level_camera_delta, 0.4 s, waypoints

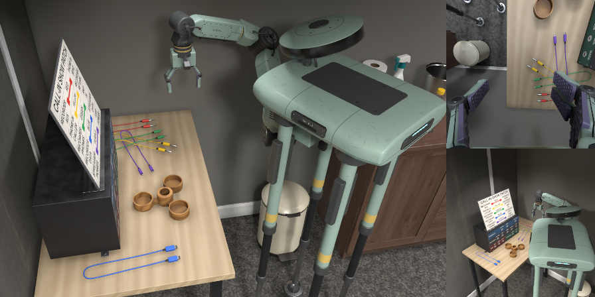R -122 824 1398, 0 100 2, -97 1 -26, 96. Base. Camera 1154, 2 62 78, 100 -3 0

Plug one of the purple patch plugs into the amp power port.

R468552482504578501446 B500500500
